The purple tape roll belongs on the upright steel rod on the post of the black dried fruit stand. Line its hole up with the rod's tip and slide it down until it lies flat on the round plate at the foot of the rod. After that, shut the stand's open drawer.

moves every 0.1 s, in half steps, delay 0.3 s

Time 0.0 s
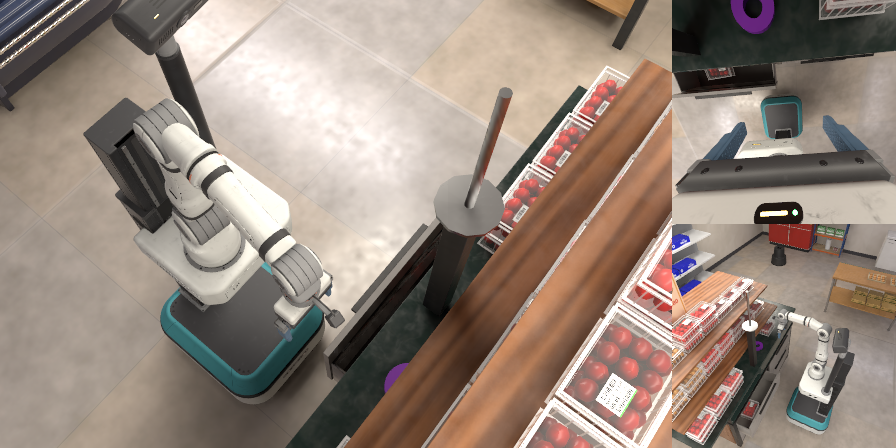C564 R478812351499600500435500424110e417748421

hold
R508508497496500496500
R521520491489500489500
R535532486483500481500
R547542481478500475500
R553548478474500474500
R557552478474500472500
R557552478474500470500
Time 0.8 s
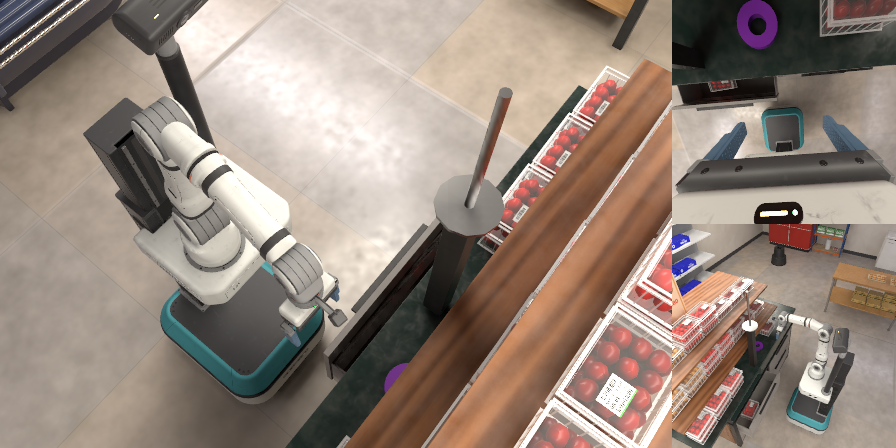C564 R483817349509599492435499424110e416748422

R557552476472500470500
R557550476472500470500
R557550476474500470500
R559550476474500470500
R559550476474500470500
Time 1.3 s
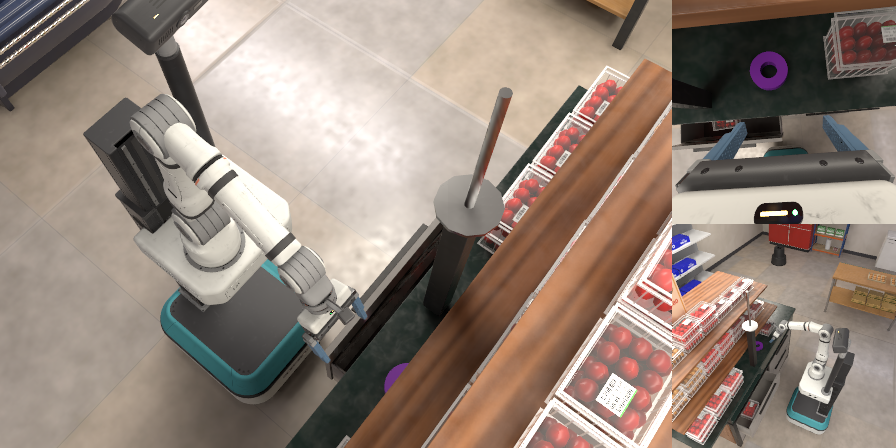C564 R498830344533589469435498424110e415748423

R559550478474500470500
R557550478474498468500
R555550480474498470500
R553548480476498472500
R545540483480498475500
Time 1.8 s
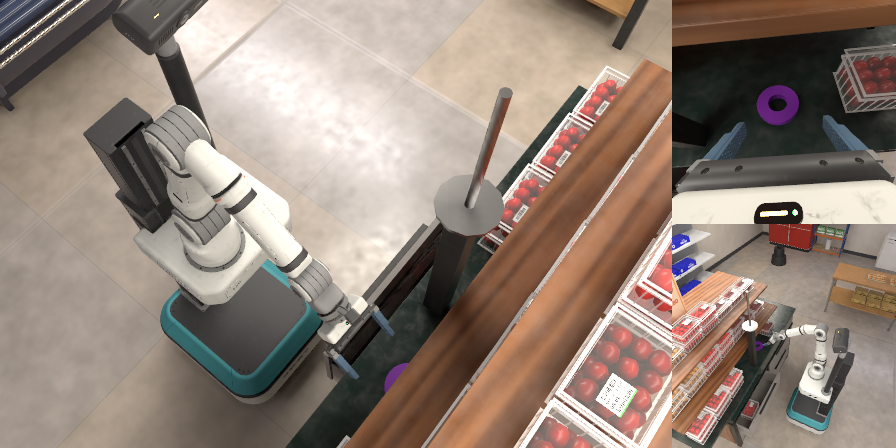C564 R513843338555568452435499424110e422749418

R535532488485498479500
R520518493489498487500
R508508497
hold
hold
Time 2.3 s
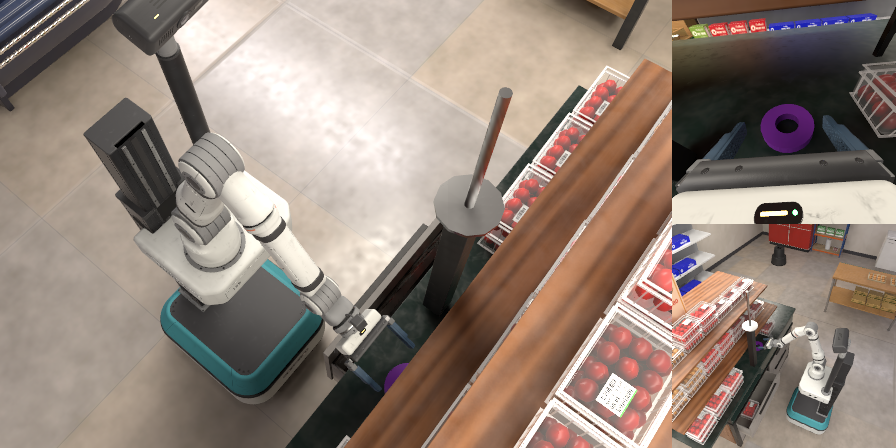C564 R524854333568545443436500423110e438754405

R500502500
R500520496500500498500
R502540494
R503554490498500498500
R505554488496500496500
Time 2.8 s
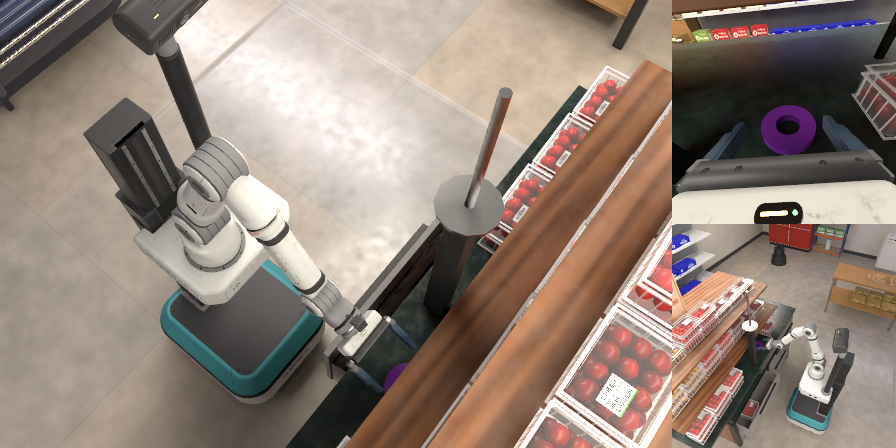C564 R525854333569543442436500423110e440755404

R511544483
R521530479
R525514478
R525504478
R525500480
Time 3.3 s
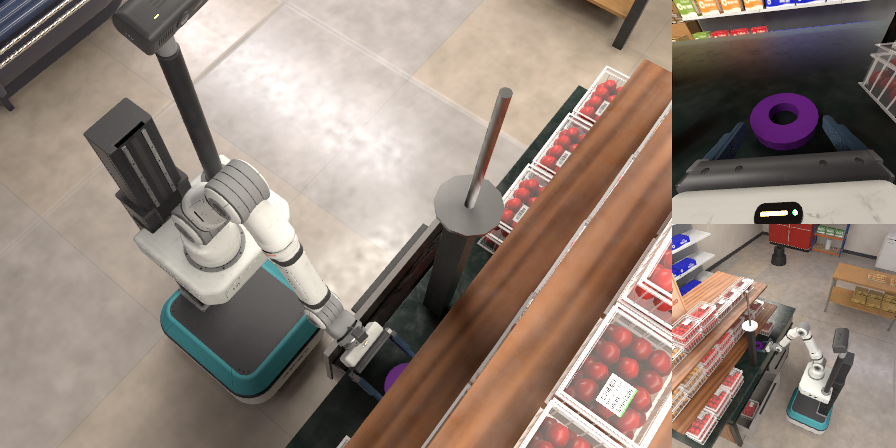C564 R527867330570541441436500423110e449762395

R523498482
R513500489
hold
hold
hold
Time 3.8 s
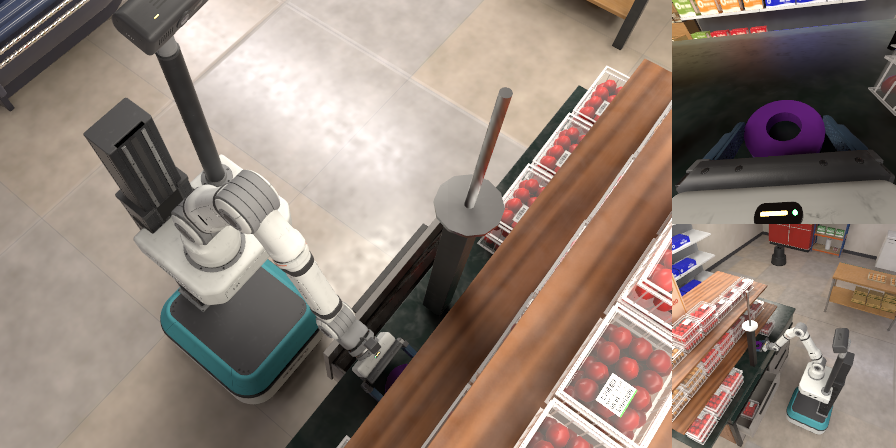C564 R533868325570541442436500423110e453765392

R500498500500500500490
R500498500500500500490
R500498500500500500490
hold
hold
hold
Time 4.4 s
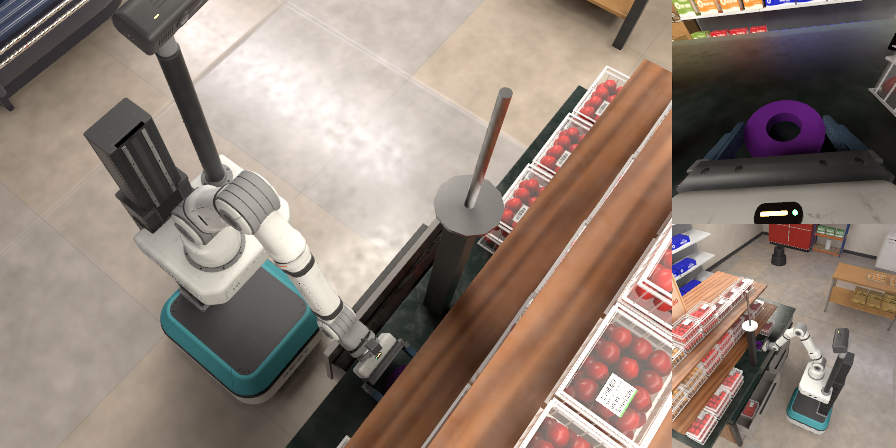C564 R533868324570541442436500423109e454765391

R494474506
R489444515500500502500
R478420530502500504500
R471410540504498504500
R465404546
R463404551502496502500
R465402552
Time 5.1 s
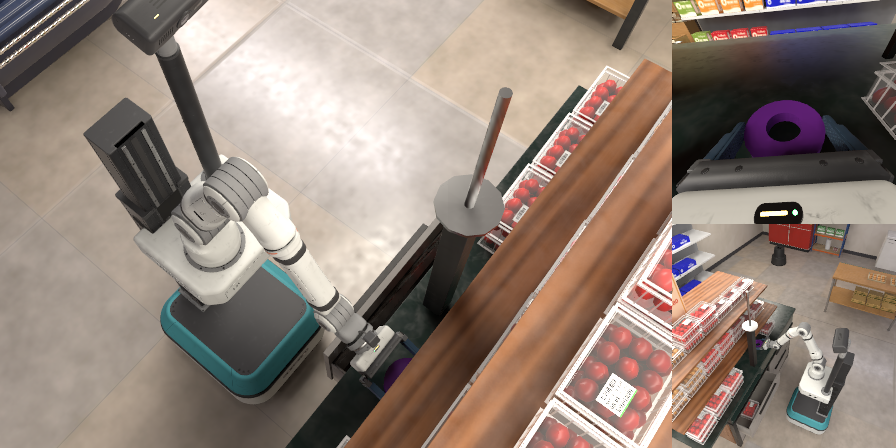C564 R531858327570542442436499423109e446760398

R469402552500496500500
R471398550498496498500
R475396546496496496500
R479394541496496496500
R483392539496496494500
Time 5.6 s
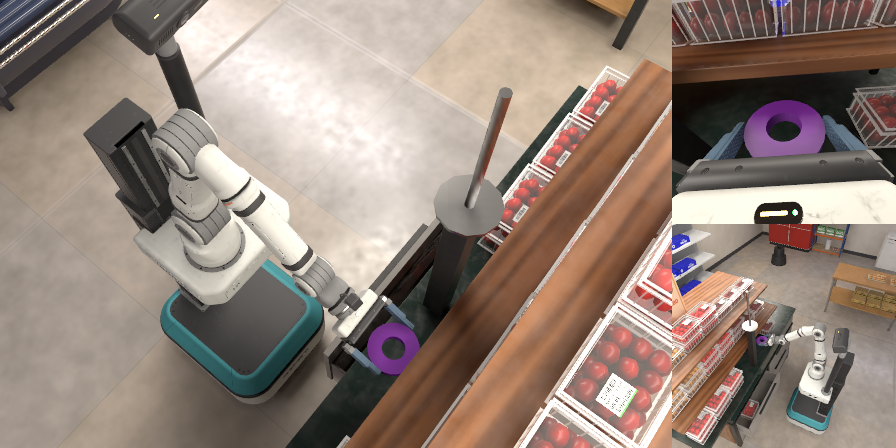C564 R523836339570544444438500422109e423749418

R487390539496494494500
R488388537496494494500
R492388533496496494500
R494388532495496492500
R498386532497494492500
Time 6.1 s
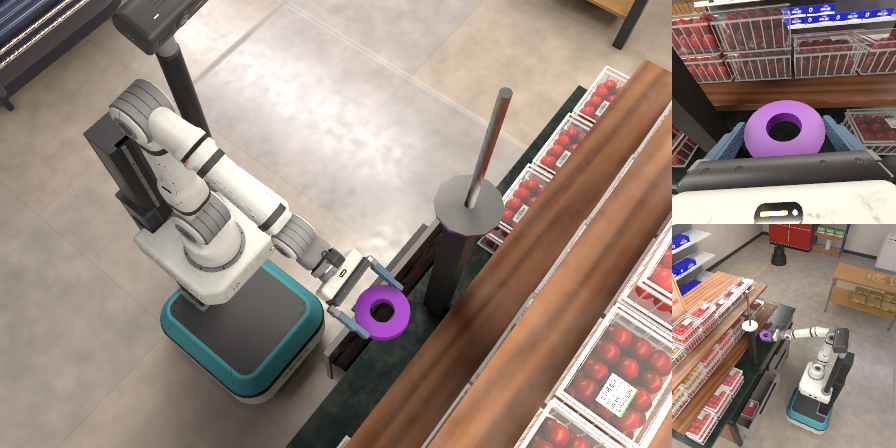C564 R516806351574539446441499419109e403748434

R500386532498494494500
R506386530496494494500
R508388530496494494500
R512388529495492492500
R514386529495492492500
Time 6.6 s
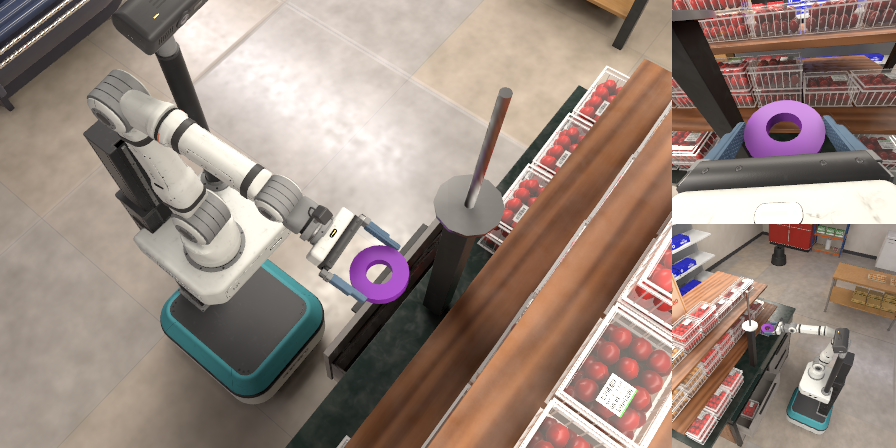C564 R515776359579534448445500416109e391751441

R516386529497492492500
R518388529498492494500
R522390531495492492500
R524390530495490492500
R526390530495490492500
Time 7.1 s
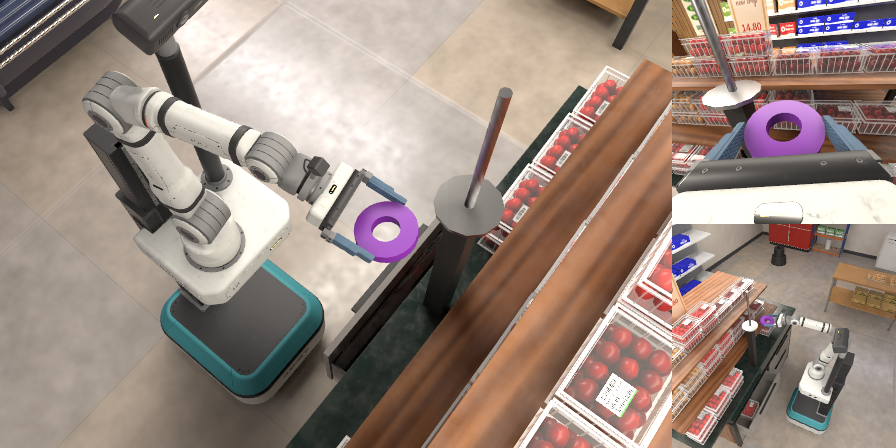C564 R518747367584527452450500413109e390751440

R526390530497490492500
R530390530497490492500
R530390530495490492500
R530394530495492492500
R528402528495492490500
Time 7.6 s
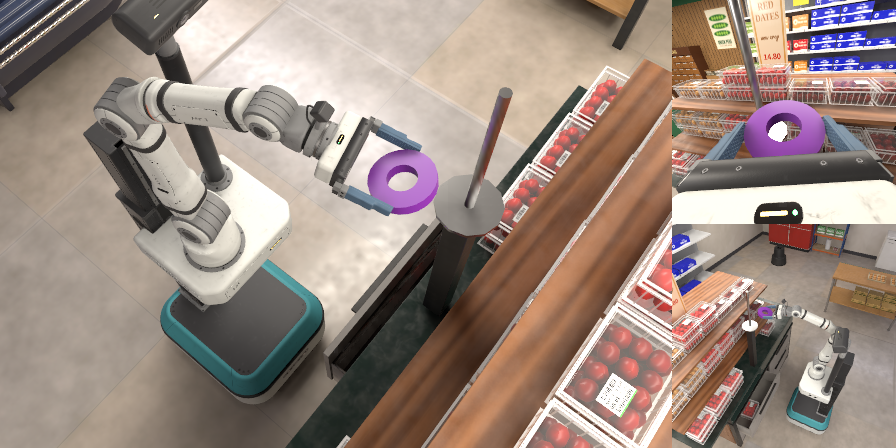C564 R524718375589521459458500409109e398749434

R524420524495492490500
R517440517
R509468509498498496500
R502488504
R498498500
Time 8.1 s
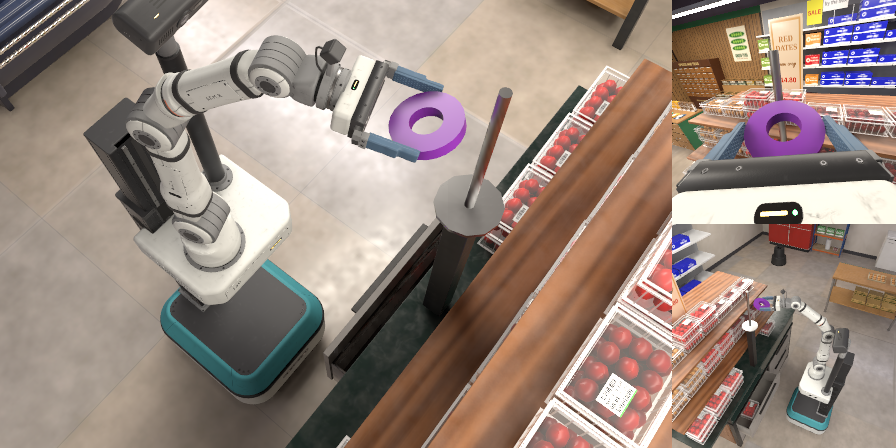C564 R531692382593514465465500406109e414748427

hold
R502500500
R500492500e500492500
R500478500e500478500
R498462500e500464500
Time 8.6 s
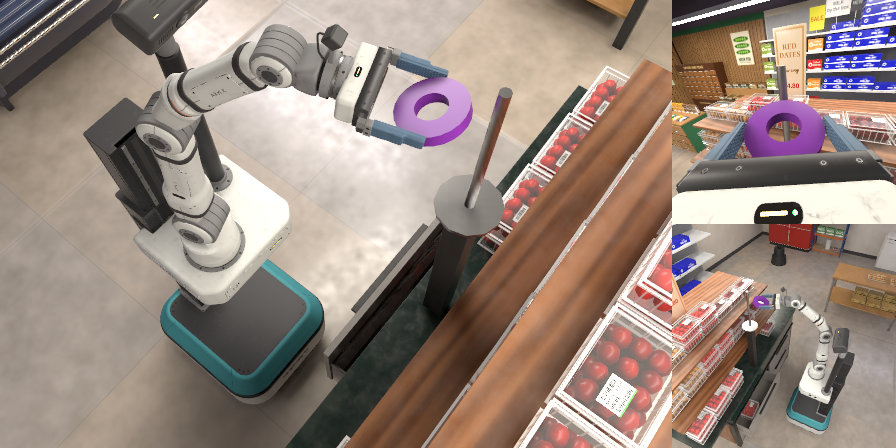C564 R532688384593512466465500406109e417748426

R500450500e508458497
R500446500e512458495
R500452500e506458498
R500458500e498458500
R498456500e498458500
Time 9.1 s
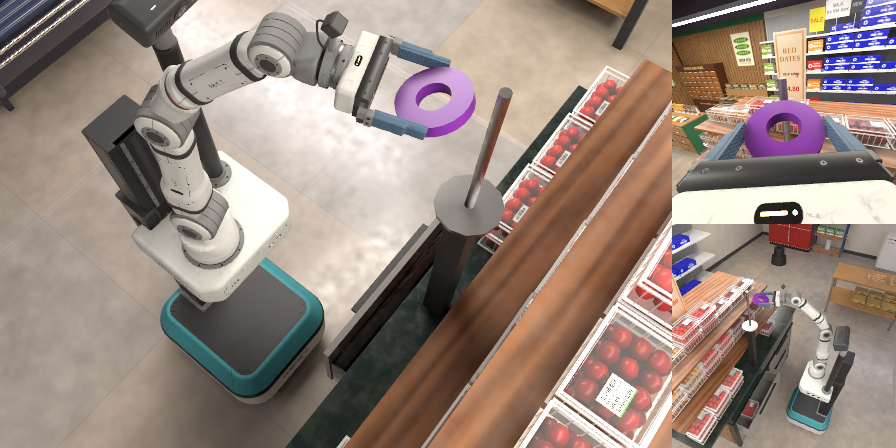C564 R532681384593512466465500406109e418742425

R498456500e500458500
R500458500e498458500
R500460500e498458500
R500462500e492458503
R500474500e484460505
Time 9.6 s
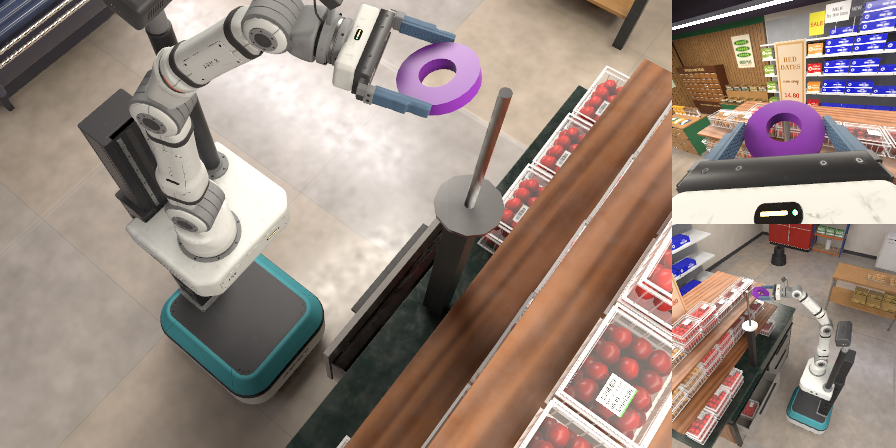C564 R533669384593512466465500406109e419731425

Re486478505
hold
hold
hold
hold
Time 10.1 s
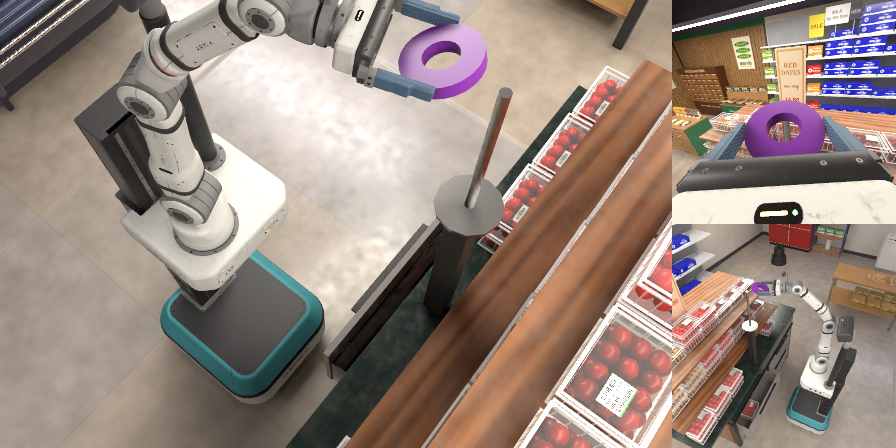C564 R533662384593512466465500406109e417721426

R521502491
R547504483
R572510473
R580510471502500500500
R570514473502500502500
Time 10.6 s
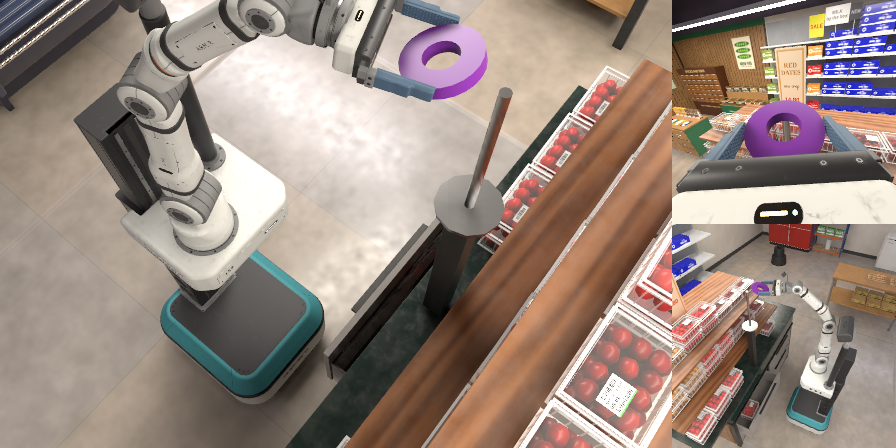C564 R533662383593512466465499406109e419722425

R557524478502500506500
R533536486503500508500
R512546495505500512500
R498564500507500518500
R498582502507500522500
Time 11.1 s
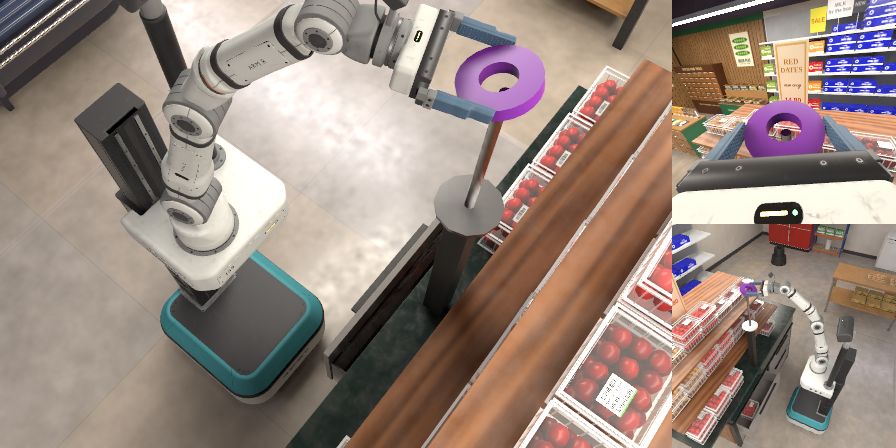C564 R552666377593515466465500406109e438726418

R502600500507500522500
R502608500507500520500
R498608500507500516500
R500606500505500512500
R500608500503500508500
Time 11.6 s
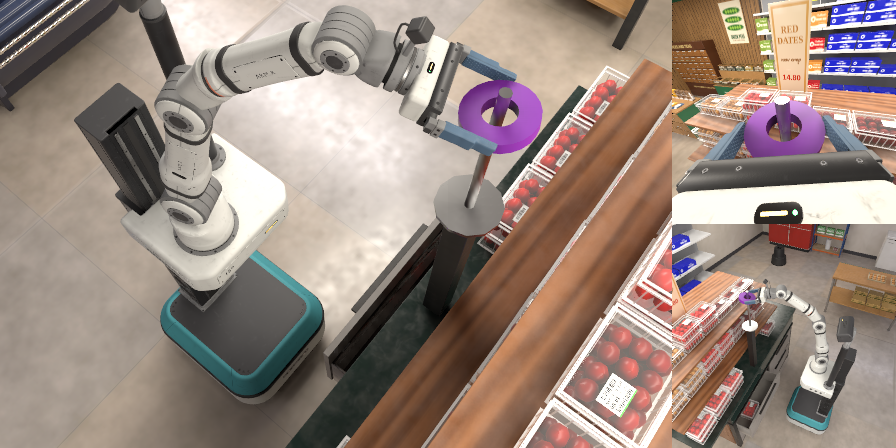C564 R554685376589531467465500406109e432724420

R500608500
R500606500500500502500
R500602500
R500598500
R500588500
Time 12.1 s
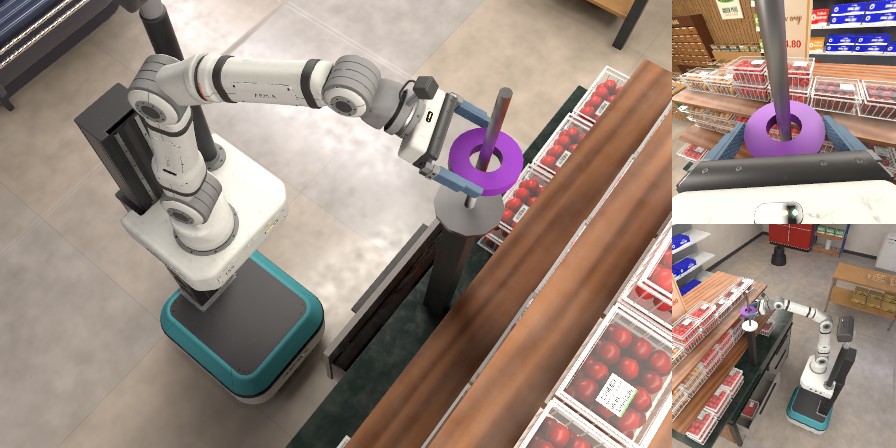C564 R554713376586539468465500406109e421722424

R500570500
R500550500
R500530500
R498518500
hold
